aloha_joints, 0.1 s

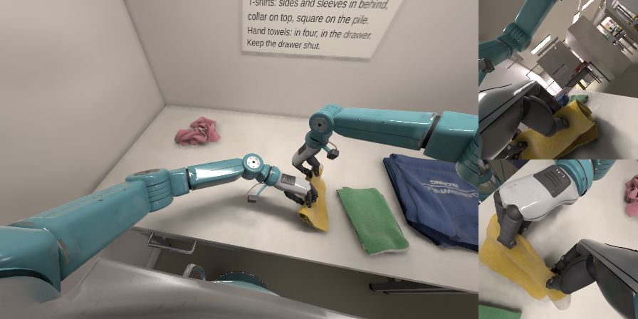R joints 96 25 -112 77 95 -69 -29, 505 -185 917, -9 -59 -80, 13 79 -60, 2, tips 15 30 126, 21 47 125, 3 46 124. L joints 54 9 -77 73 125 -38 -83, 391 -167 909, -10 -62 -78, 13 77 -63, 4, tips 14 -31 124, 21 -48 125, 3 -51 128. Torso joints 344. Base. Head 10 50. Camera 132 13 1395, 63 11 -77, 18 -98 0
[0.948, 0.161, -1.335, 1.275, 2.185, -0.657, -1.451, 0.04, 0.014, -0.031, 0.124, 0.021, -0.048, 0.125, 0.003, -0.051, 0.128, 1.670, 0.429, -1.946, 1.347, 1.659, -1.201, -0.512, 0.02, 0.015, 0.030, 0.126, 0.021, 0.047, 0.125, 0.003, 0.046, 0.124, 0.344, 0.000, 0.000, 0.000, 0.176, 0.873]

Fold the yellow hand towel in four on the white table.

[0.955, 0.166, -1.336, 1.289, 2.182, -0.653, -1.436, 0.01, 0.020, -0.069, 0.106, 0.017, -0.023, 0.111, 0.006, -0.033, 0.117, 1.677, 0.431, -1.943, 1.351, 1.662, -1.210, -0.510, 0.00, 0.020, 0.074, 0.105, 0.018, 0.023, 0.110, 0.006, 0.035, 0.118, 0.344, 0.000, 0.000, 0.000, 0.175, 0.873]
